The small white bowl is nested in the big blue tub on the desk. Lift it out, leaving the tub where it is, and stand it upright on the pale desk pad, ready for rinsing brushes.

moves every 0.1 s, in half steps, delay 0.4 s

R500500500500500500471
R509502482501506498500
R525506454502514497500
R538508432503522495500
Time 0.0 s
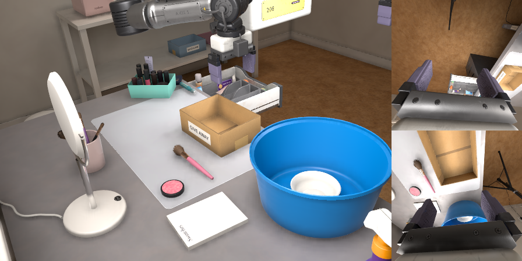C532 R516608482500600500585500552094e449574526 L632590511500600500415500448094e678557578

R544508419503530495500
R544508419504536493500
R541508424503538492500
R538508429503538492500
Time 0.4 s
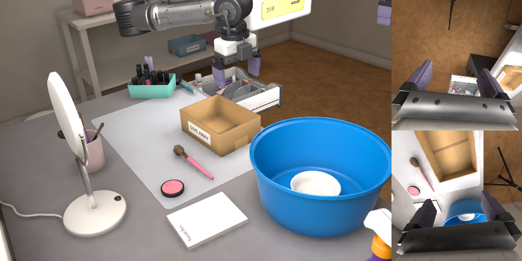C532 R520609476502600502589498546094e452574523 L632590511500600500415500448094e678557578

R537510433504536493500e553496468
R536508435504536493500
R535506437503536492500
R535510437504538493500
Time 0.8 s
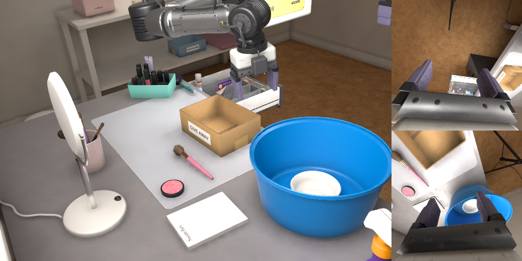C532 R529610459507600504597492521073e464575512 L632590511500600500415500448094e678557578

R534512434504538493500
R534520434503538492500
R532532437503538492500
R529550442504536493500
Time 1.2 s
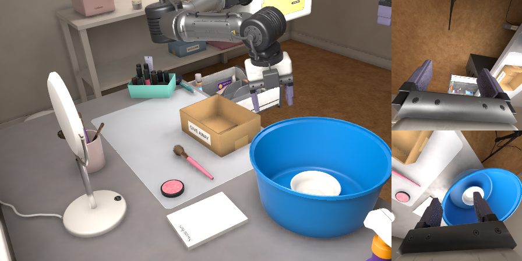C532 R537612445514599505599486493065e476575505 L632590511500600500415500448094e678557578

R524570449504536493500
R517586463503534492500
R505594482502528494500e521538494
R497590493502516497500e511536502
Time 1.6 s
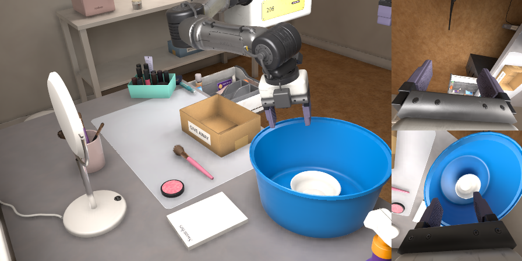C532 R543616433520598504593482469065e490577499 L632590511500600500415500448094e678557578

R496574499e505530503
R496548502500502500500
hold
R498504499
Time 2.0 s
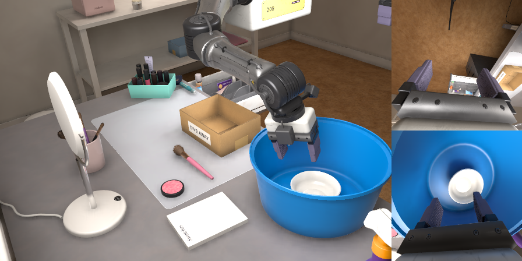C532 R547636424525597502581480446065e499584497 L632590511500600500415500448094e678557578

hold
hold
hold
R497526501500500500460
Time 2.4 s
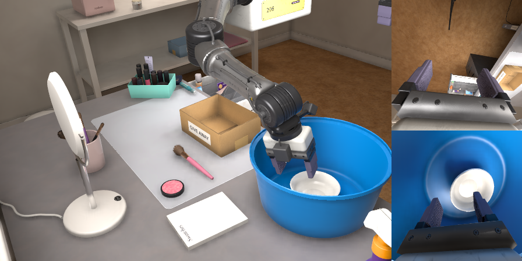C532 R546645425526597502580480444065e500589497 L632590511500600500415500448094e678557578

R494552501500500500460
R496554502500500500460
R501542503
R501526503500500500460
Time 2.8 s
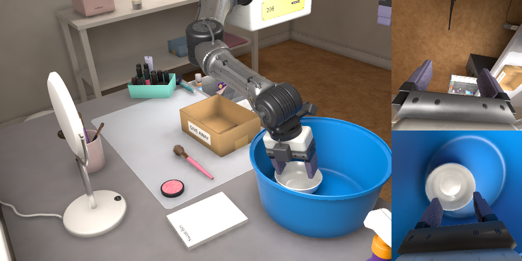C532 R546645425526597502580479444065e500589497 L632590511500600500415500448094e678557578

R502512501500500500460
R502504501500500500460
hold
hold
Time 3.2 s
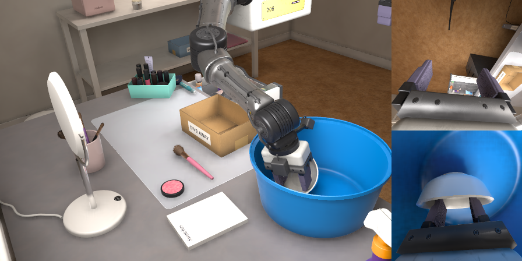C532 R546655425526597501580479444045e502594498 L632590511500600500415500448094e678557578

hold
hold
R500496500
R501480498
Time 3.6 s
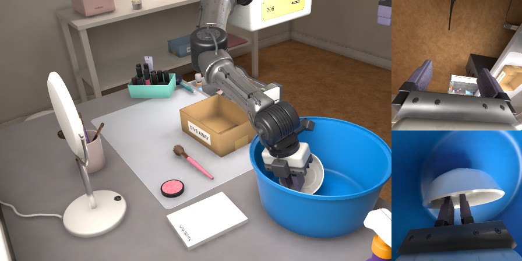C532 R546655425526597501581480444016e503594498 L632590511500600500415500448094e678557578

R502458497
R503432495
R503414495
R503404499e485452497
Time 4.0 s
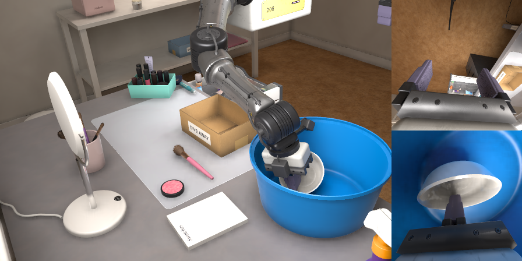C532 R546655425526597501581480444000e503594498 L632590511500600500415500448094e678557578

R502402504e485452497
R498402506e482452502
R497406508
R494420508
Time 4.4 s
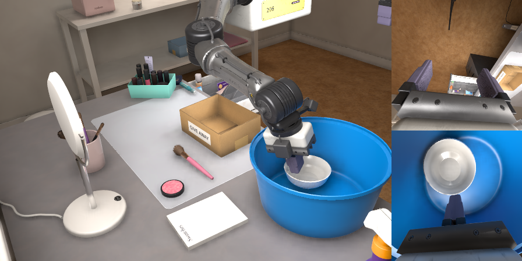C532 R546642424526597501580479444000e500589497 L632590511500600500415500448094e678557578

R496436507
R499464504
hold
hold
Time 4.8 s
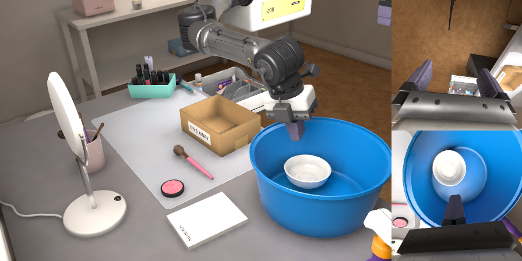C532 R546619425526597501580479444000e497578497 L632590511500600500415500448094e678557578

hold
R501506498504514501540
R501512498510530499540
R503516499512534501540
R503520499512534501540
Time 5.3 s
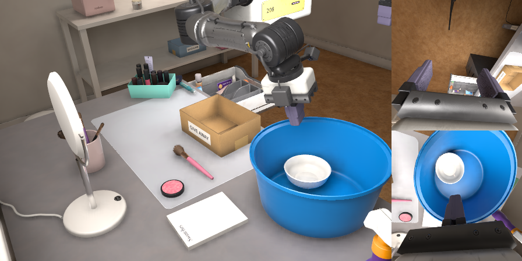C532 R546612426526597501581479444000e496575497 L632590511500600500415500448094e678557578

R504522498512536501540
R504524498510536499540
R503526499510534499540
R503530499512534501540
